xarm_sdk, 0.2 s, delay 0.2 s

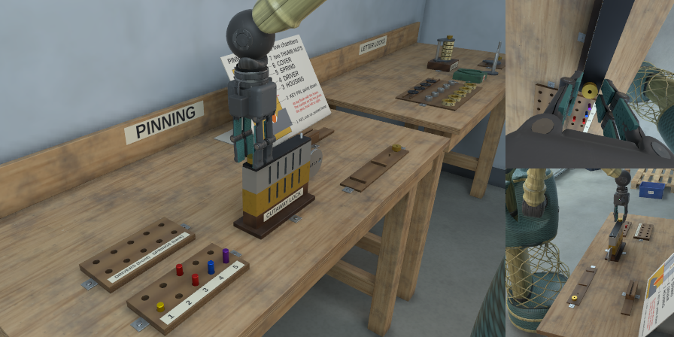R 586 -356 183, -1 -1 -100, -95 32 1, 35. Camera 303 390 564, 32 -83 -46, -94 -35 -1
arm.set_servo_cartesian([585.6, -356.2, 182.7, 179.5, -0.5, -108.9])
arm.set_gripper_position(266)

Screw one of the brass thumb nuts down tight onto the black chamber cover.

arm.set_servo_cartesian([585.5, -355.9, 183.0, 179.3, 0.1, -62.1])
